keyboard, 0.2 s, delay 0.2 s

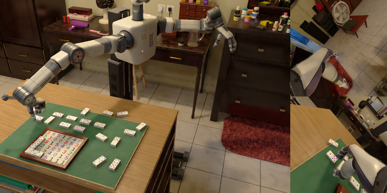R -571 918 1204, 0 100 1, 2 -1 100, 43, tips 15 18 124, 23 75 125, 7 76 125, -10 40 66, -22 39 60. L 506 703 1639, 0 100 0, -80 0 60, 96, tips 15 12 123, 21 -106 124, 4 -106 125, -13 -107 122, -28 -104 102. Base. Camera 1814, 1 55 84, 100 -2 0

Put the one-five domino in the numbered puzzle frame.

R> a5 f9 w12 e5 x1
